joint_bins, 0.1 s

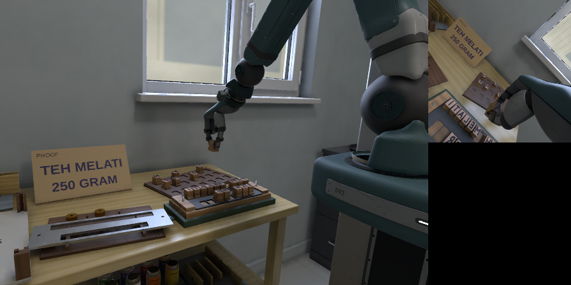R joints 86 13 131 -1 0, 109 -464 197, 0 0 -100, 7 -100 -1, 8, tips 15 30 124, 16 62 125, 7 45 62. Torso joints 626. Base. Camera 583 213 365, -56 -80 -20, -82 56 5

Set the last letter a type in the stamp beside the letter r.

128 128 128 128 128 0 128 128 128 128 128 128 128 128 128 128 144 128 128
